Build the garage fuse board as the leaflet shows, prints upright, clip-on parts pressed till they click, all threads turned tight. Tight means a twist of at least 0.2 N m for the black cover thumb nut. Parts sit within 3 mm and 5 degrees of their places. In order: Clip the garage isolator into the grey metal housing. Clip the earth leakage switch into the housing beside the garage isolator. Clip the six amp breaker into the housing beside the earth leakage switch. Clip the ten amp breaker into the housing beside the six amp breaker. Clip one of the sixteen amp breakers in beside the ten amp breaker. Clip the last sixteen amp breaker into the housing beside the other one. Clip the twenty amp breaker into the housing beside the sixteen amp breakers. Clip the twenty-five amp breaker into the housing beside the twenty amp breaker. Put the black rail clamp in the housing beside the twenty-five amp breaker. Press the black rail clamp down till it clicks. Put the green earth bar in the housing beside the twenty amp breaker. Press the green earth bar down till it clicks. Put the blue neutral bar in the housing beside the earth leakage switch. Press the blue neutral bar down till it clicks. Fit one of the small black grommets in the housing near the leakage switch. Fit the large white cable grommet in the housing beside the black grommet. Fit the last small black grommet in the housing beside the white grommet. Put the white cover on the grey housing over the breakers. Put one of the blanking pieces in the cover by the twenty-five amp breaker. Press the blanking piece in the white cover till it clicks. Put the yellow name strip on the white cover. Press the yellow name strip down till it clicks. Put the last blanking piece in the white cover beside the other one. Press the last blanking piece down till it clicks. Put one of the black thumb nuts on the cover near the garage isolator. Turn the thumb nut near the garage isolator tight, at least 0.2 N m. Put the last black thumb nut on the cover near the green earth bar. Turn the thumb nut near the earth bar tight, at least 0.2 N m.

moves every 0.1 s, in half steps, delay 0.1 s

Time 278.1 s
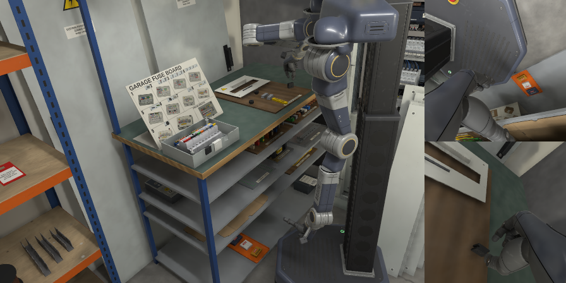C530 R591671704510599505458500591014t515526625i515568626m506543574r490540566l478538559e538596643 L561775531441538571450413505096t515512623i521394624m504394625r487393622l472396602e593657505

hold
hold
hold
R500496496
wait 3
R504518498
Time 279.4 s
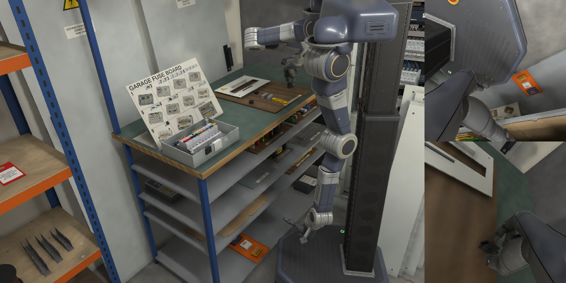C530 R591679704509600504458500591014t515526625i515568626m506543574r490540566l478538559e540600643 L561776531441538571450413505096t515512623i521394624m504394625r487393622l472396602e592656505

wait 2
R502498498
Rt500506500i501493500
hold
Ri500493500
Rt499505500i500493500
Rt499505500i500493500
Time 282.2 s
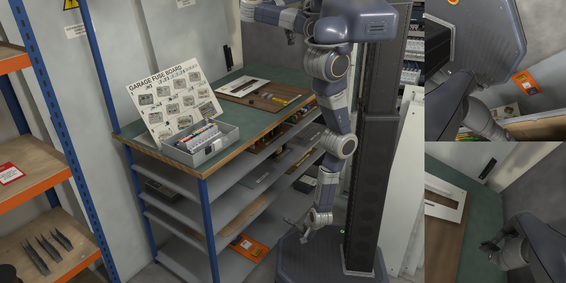C530 R590618703509599504459500591002t515534625i516557626m506545565r490542558l478542552e536566637 L561775531441538571451413505096t515512623i521394624m504394625r487393622l472396602e593657505

R450474418500494500500e464494412
R444494409500494500500e465508398
R442500407498492500500e469514388
R444500409498492500500
R444500409500494500500
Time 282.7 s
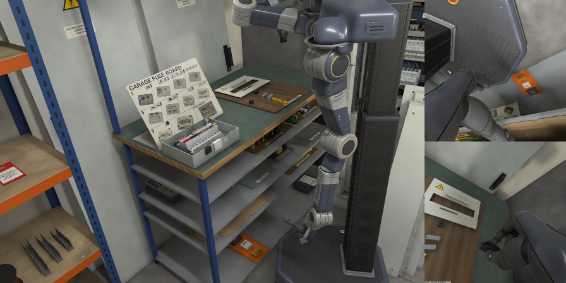C530 R576611681509599505453500588002t515534625i516557626m506545565r490542558l478542552e527565612 L561776531441538571450413505096t515512623i521394624m504394625r487393622l472396602e593656505

R444500407500492500500
R442498407498492502500
R442498409498492502500e531552357
R442500409498492500500e551562358
R444500409498492500500e566570369
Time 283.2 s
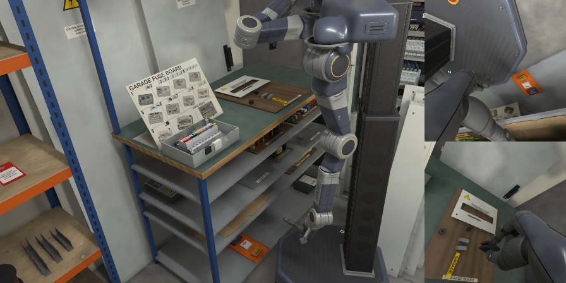C530 R559611656508599506447499585002t515534625i516557626m506545565r490542558l478542552e528578574 L561776530441538571450413505096t515512623i521394624m504394625r487393622l472396602e592656505

R444500409498492500500e579576386
R442500411500494500500e593576402
R442500411500494502500
R442500409498492502500
R442500409498492500500
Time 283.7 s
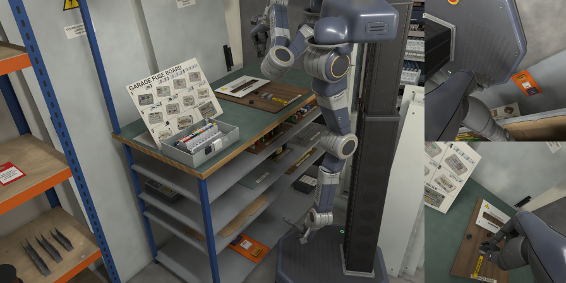C530 R543611631508599507442499581002t515534625i516557626m506545565r490542558l478542552e552599543 L561776530441538571450413505096t515512623i521394624m504394625r487393622l472396602e593657505

R442500411498492500500
R444498411498492502500e561528479
R444498411498494502500e553518482
R444500411498494500500e541514488
R444500411498492500500e528510493
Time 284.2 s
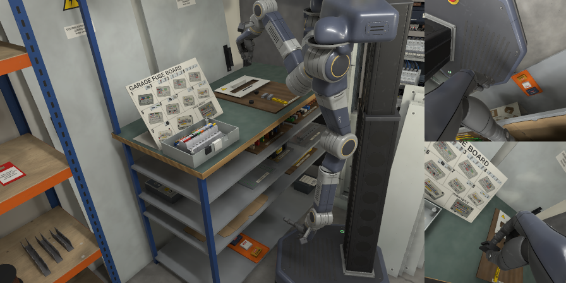C530 R524611603508599507435500576002t515534625i516557626m506545565r490542558l478542552e573611535 L561776530441538572450413505096t515512623i521394624m504394625r487393622l472396602e592656505

R444500411498492502500e522504493
R442498411500494502500e514498493
R444498411498492500500t502510497r500501499e504492494
R446504413498492500500e502490496
R446514417498494502500e500494498
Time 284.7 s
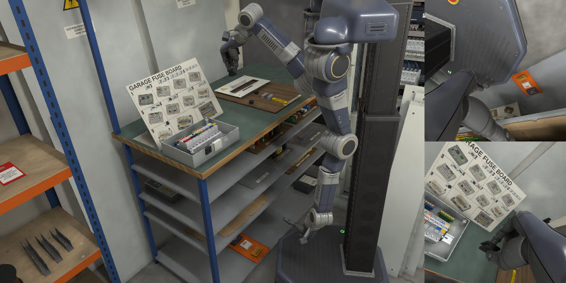C530 R508611578508599507430500571002t515534625i516557626m506545565r490542557l478542552e576611534 L561776530441538572450413505096t515512623i521394624m504394625r487393622l472396602e592656505

R455534432498494502500e504510502
R474560459e514530509
R489578481e523544513
R498586496500498502500e527550517
R502586502e529552521
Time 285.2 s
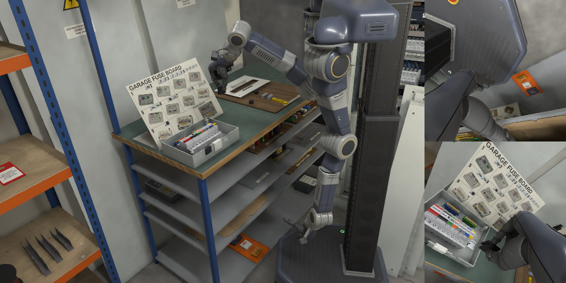C530 R499624565507599507428500569002t516534625i516557626m506545565r490542557l478542552e579616535 L561776530441538571450413505096t515512623i521394624m504394625r487393622l472396602e592656505

R504586502e527548523
R504586500
R502584502
R502574502
R504558502
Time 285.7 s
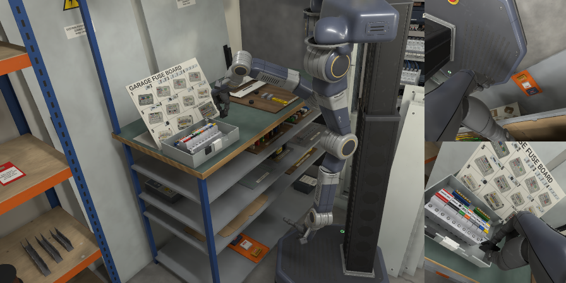C530 R498648565507599508427499569002t516534625i516557626m506545565r490542557l478542552e586630542 L561776530441538571450413505096t515512623i521394624m504394625r487393622l472396602e593656505

R504536502
R502514500
hold
hold
hold
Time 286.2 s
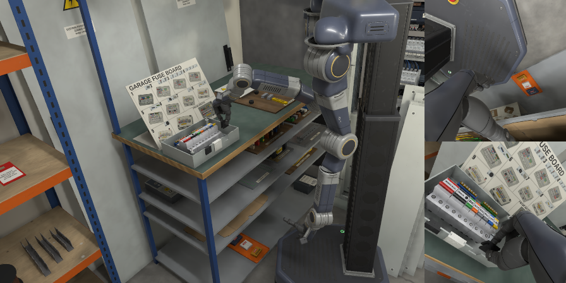C530 R499657565506600508427500569002t516534625i516557626m506545565r490542557l478542552e588634545 L561776530441538571450413505096t515512623i521394624m504394625r487393622l472396602e593656505

hold
hold
R504498504
hold
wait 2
R502522504498500498500
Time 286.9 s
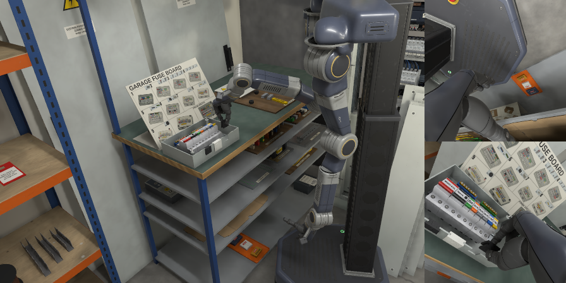C530 R499657565506600507427500569002t516534625i516557626m506545565r490542557l478542552e588634545 L561776530441538571450413505096t515512623i521394624m504394625r487393622l472396602e593656505

R500542504498500496500e502506506
R500540504
R502530502
R504524502
R502520502
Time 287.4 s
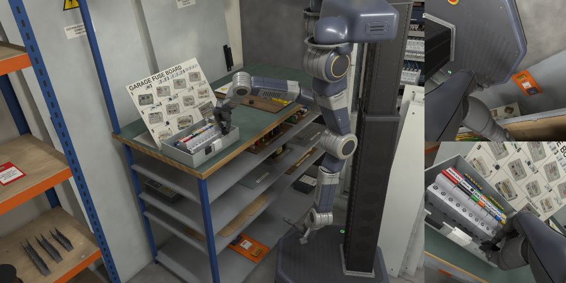C530 R499667566508599507427502569002t516534625i516557626m506545565r490542557l478542552e590637548 L561776530441538571450413505096t515512623i521394624m504394625r487393622l472396602e592656505

R502524500
R502528500
R502528502
R502524502
R502514502
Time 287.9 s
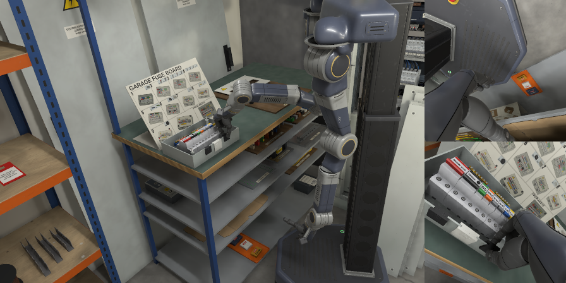C530 R498674566508599507427501569002t516534625i516557626m506545565r490542557l478542552e590639550 L561776530441538571450413505096t515512623i521394624m504394625r487393622l472396602e592656505

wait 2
Rt501505499i501495499
R502500500t500499500i500499500
R502498502t500498500i500501500
R502496502t500497500i500503500
R504486502t500497500i499504500
R504472508t500494499i499509499m500500502r500500502l500500502
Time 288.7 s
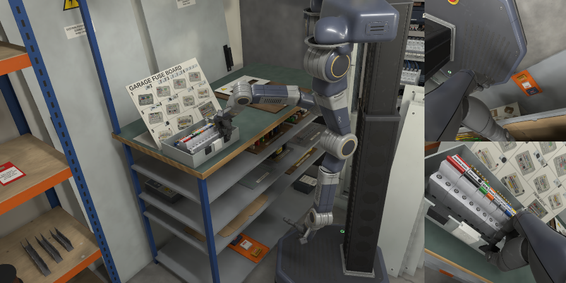C530 R498674566508599507427502569006t516531625i516559626m506545565r490542557l478542552e591639550 L561776530441538571450413505096t515512623i521394624m504394625r487393622l472396602e592656505

R507460528l500498504e496490490
R510454553t500497500m500498505r500498506l500499503
R512468579498500502500l501498504
R515488601m500500502r500500503
R517496609m500500502r500500502l501499503e493520524
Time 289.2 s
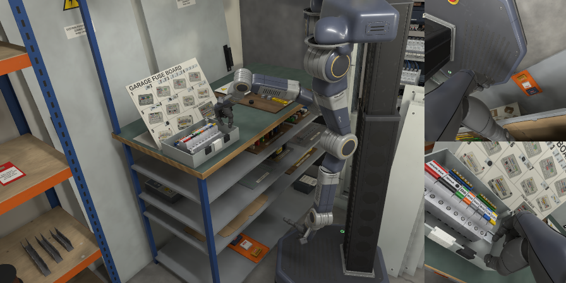C530 R500665577508600506427502569014t515526625i515568625m507543570r490540563l478540556e590639550 L561776530441537572450413505096t515512623i521394624m504394625r487393622l472396602e592656505

R517498607498500502500i500499500m500500502r500500502e489516524
R517500605m500500503e485518527
R517500607500502502500r500500501e479516527
R515498607m500500502e473514527
R517498607500500502500m500501502e467510528
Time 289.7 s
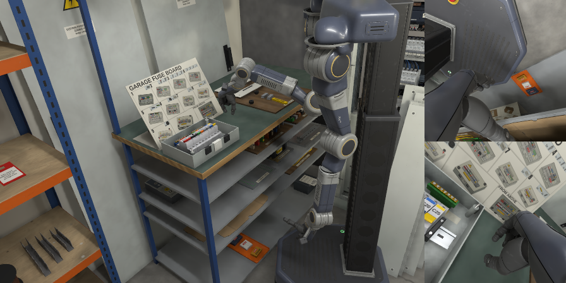C530 R504665607507600505428502569014t515526625i515567625m507543573r490541565l479539559e586644557 L561776530441538571450413505096t515512623i521394624m504394625r487393622l472396602e593656505

R517500607
R517500607498500504500
R517498605
R517498605
R515500605500500502500e438492543
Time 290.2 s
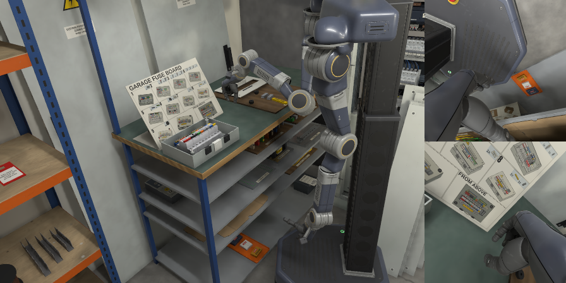C530 R509665636505600503428501569015t515526625i515567625m507544574r490541565l479539559e574646567 L561776530441538571450413505096t515512623i521394624m504394625r487393622l472396602e592656505

R517500605e436488547
R517498605500500502500e437486557
R517498607e439484565
R517498607500500504500e445480572
R517498605e450478578
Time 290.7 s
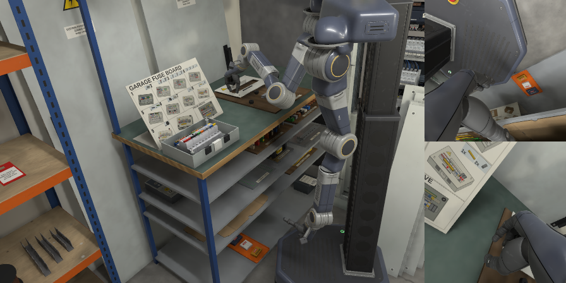C530 R513665669504600502427501569015t515526625i515567625m507544574r490541565l479539559e553641587 L561776530441538571450413505096t515512623i521394624m504394625r487393622l472396602e592656505

R517498605500502502500e456474582
R517500605500502502500e464472586
R517498605e472470591
R517498605500500502500e480466593
R517498605e488464596
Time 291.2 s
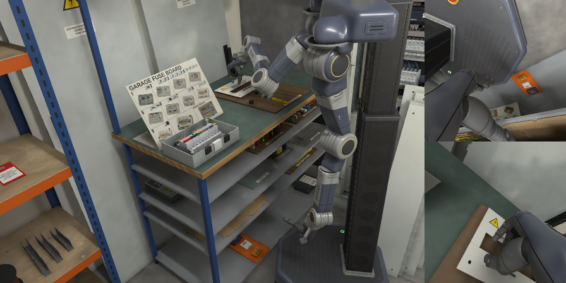C530 R517665695502600501428501569015t515526625i515567625m507544574r490541565l479539559e544635606 L561776530441538571451413505096t515512623i521394624m504394625r487393622l472396602e593656505

R517500603500502504500e498464594
R516506593e508466584
R512510579e515472571
R508516548e512486545
R503518520
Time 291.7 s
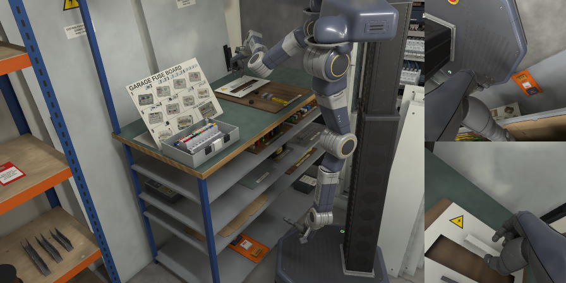C530 R522667724500600499428501569015t515526625i515567625m507544574r490541565l479539559e545624633 L561775531441538571451413505096t515512623i521394624m504394625r487393622l472396602e593656505

R500510502
R500502496
hold
hold
hold
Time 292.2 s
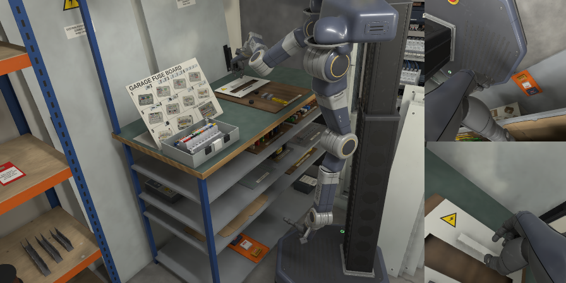C530 R522669726500600500428500569015t515526625i515567625m507544574r490541565l479539559e546625633 L561775531441538571451413505096t515512623i521394624m504394625r487393622l472396602e593657505

hold
R500498496
hold
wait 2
R500516496i500501500
R500536496
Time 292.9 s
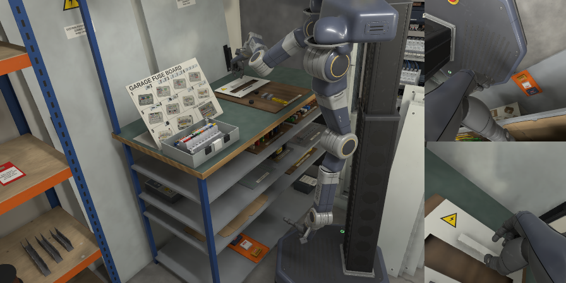C530 R521670725500600500428500569015t515526625i515567625m507544574r490541565l479539559e546625633 L561775531441538571451413505096t515512623i521394624m504394625r487393622l472396602e593657505

R502542496
R502534496500498502500
R502518496
R502504496500500500500
hold
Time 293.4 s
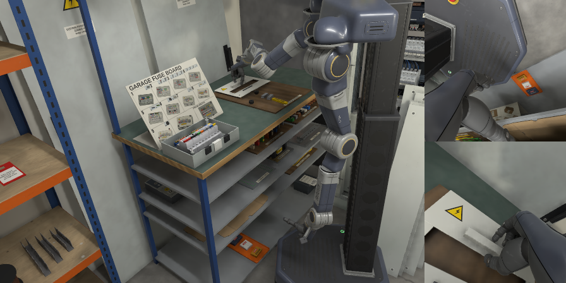C530 R521679725500600500427500569015t515526625i515568625m507544575r490541565l479539559e548628633 L561775531441538571451413505096t515512623i521394624m504394625r487393622l472396602e593657505

R500498498
hold
Rt500505500i500496500
Rt500506500
Rt499506500i500495500
Rt499505500i500495500
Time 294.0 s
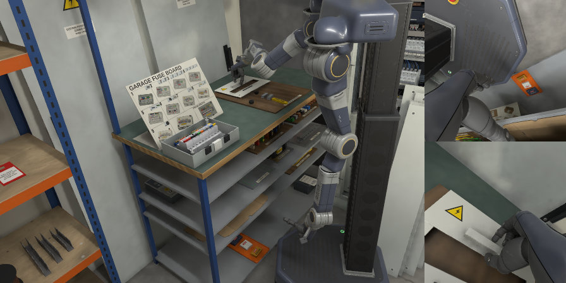C530 R521679725500600500427500569009t515530625i515565625m507544575r490541565l479539559e548628633 L561775531441538571451413505096t515512623i521394624m504394625r487393622l472396602e593657505

Rt500505500i501495500
Rt500505500i500495500
Rt501504499i501496499
Rt501510496i501490496m500500497r500500498l500501498
Rt502516494i503485494r500500497l501500497
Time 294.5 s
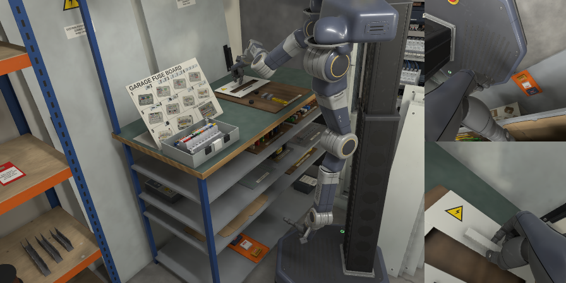C530 R521679725500600500427500569004t515534625i515561626m507544574r490541565l479539559e548628633 L561775531441538571451413505096t515512623i521394624m504394625r487393622l472396602e593657505

Rm500500497l501500497
Rt501516494i502485495m500500497r500500497l501500498
R502494498i502485495m500500497r500500497l500500498
R502486498m500500497l500500498
R502468498m500500497r500500497l500500498
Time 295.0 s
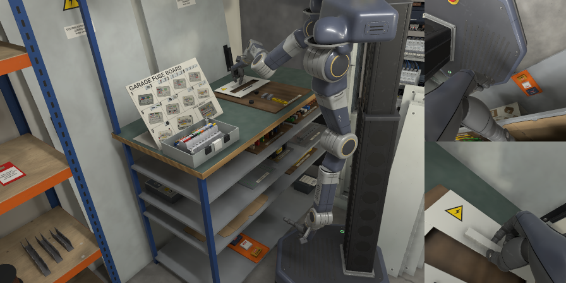C530 R521678725500600500428500569002t515535624i516560625m507544569r490540560l479539555e548628633 L561775531441538571451413505096t515512623i521394624m504394625r487393622l472396602e593657505

R500446496
R500422498t502516495m500500497r500501497l500501498e482472503
R502406498e478464507
R502400498m500500497e479462511
R502400498r499501499l500501499e483460513
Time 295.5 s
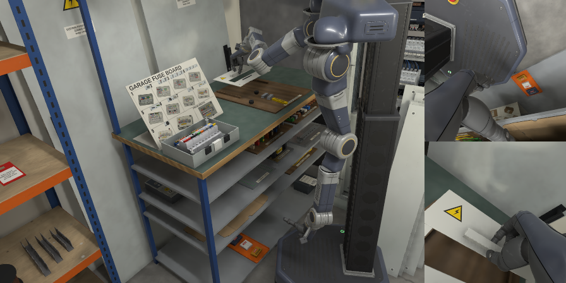C530 R521657725500600500428500569003t515534624i516560625m507544565r491541557l479540552e543621634 L561776531441538571451413505096t515512623i521394624m504394625r487393622l472396602e593657505

R502400498e485458515
R502400498e487456517
R502400498e487452519
R502400496e487448517
R500400492
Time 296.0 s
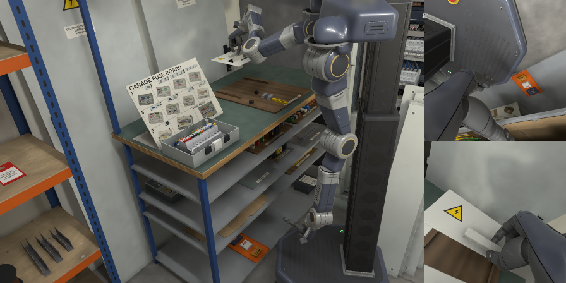C530 R521630725500600500427500569003t515534624i516560625m507544564r490542556l478541551e539608639 L561775531441538571450413505096t515512623i521394624m504394625r487393622l472396602e593657505

R497404484
R486424455
R475448425
R468472404e467510432
R465490396e472522423
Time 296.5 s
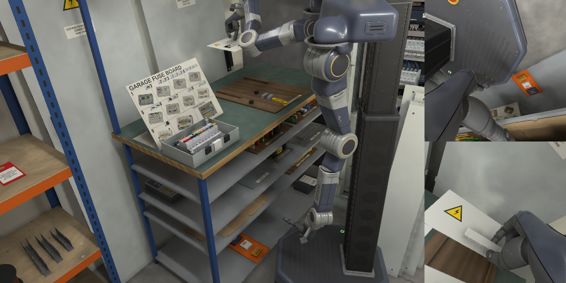C530 R516613710499600500428499569003t515534624i516560625m507544564r490542556l478541551e533603631 L561775531441538571451413505096t515512623i521394624m504394625r487393622l472396602e593657505

R465498396e478528417
R467498398e484526419
R467498396e490526419
R465498396e496526422
R465498396e502524424
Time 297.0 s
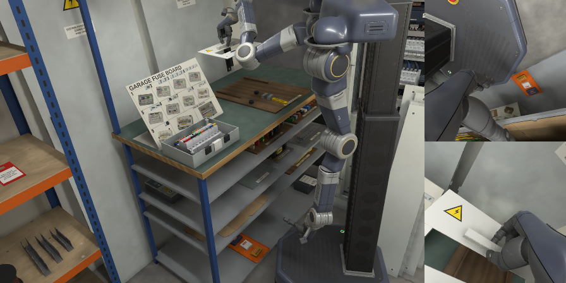C530 R505613682499600500428499569003t515534624i516560625m507544564r490542556l478541551e529611608 L561775531441538571450413505096t515512623i521394624m504394625r487393622l472396602e593657505

R467498396e506520424
R467498398e509518426
R465496398e513518429
R465498398e517516433
R467498398e519514435
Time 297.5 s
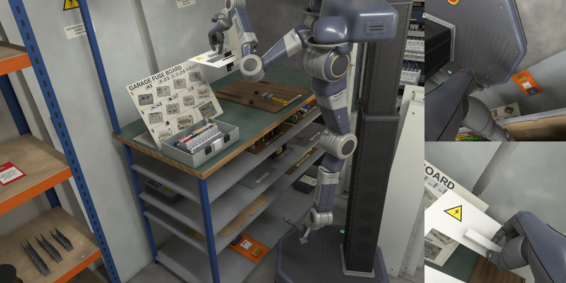C530 R496613657499600500428500569003t515534624i516560625m507544564r490542556l478541551e532616591 L561776531441538571450413505096t515512623i521394624m504394625r487393622l472396602e592656505

R467498398
R467496398
R467496398
R467498398
R465498398
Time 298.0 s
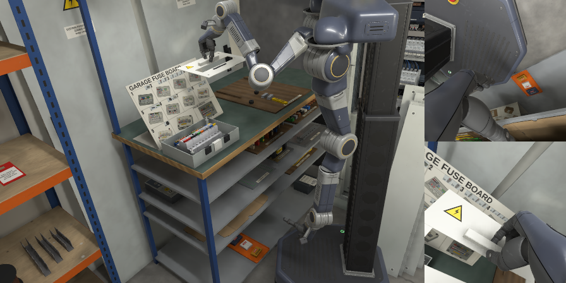C530 R485613625500600500428500569003t515534624i516560625m507544564r490542556l478541551e539620572 L561776530441538571450413505096t515512623i521394624m504394625r487393622l472396602e593656505

R465498398e520494455
R467498398498498500500e520490455
R467498398
R467498400
R467498400
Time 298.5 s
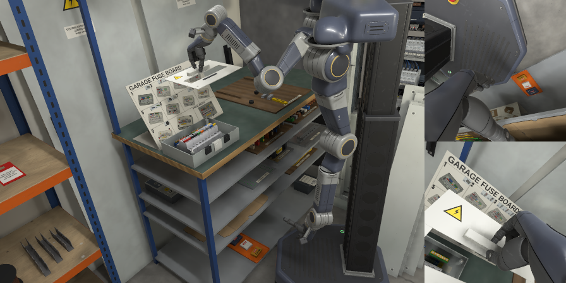C530 R475613600500600500427500568003t515534624i516560625m507544564r490542556l478541551e543618563 L561776530441538571451413505096t515512623i521394624m504394625r487393622l472396602e592656505

R468506404
R472520413
R479546437
R490570463
R497584488e530544501
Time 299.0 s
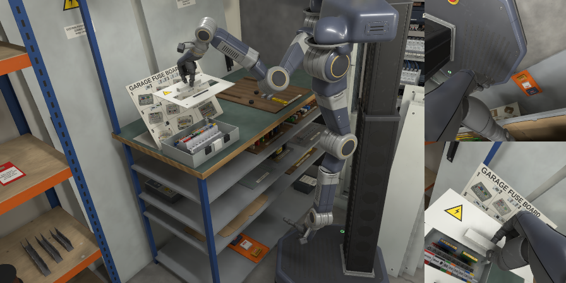C530 R467621577500600500427500568003t515534624i516560625m507544564r490542556l478541551e547617557 L561776530441538571450413505096t515512623i521394624m504394625r487393622l472396602e592656505

R502586500e532546505
R504586502e530544511
R504584502
R502584502
R502580500
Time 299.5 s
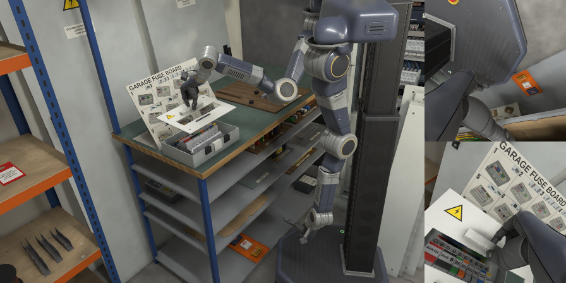C530 R467646576500600499427500568003t515534624i516560625m507544564r490542556l478541551e555630559 L561776530441538572450413505096t515512623i521394624m504394625r487393622l472396602e593656505

R504566500
R504546500
R502522502
R502506502
hold
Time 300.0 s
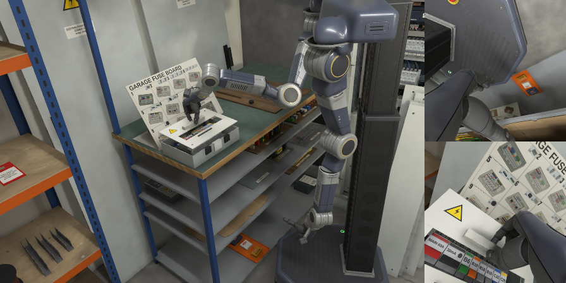C530 R467659576500600499427500568003t515534624i516560625m507544564r490542556l478541551e560636563 L561776530441538571450413505096t515512623i521394624m504394625r487393622l472396602e593656505

hold
hold
hold
R504496502
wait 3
R500504504494504492500t503516494m500501499r500501499l500501500
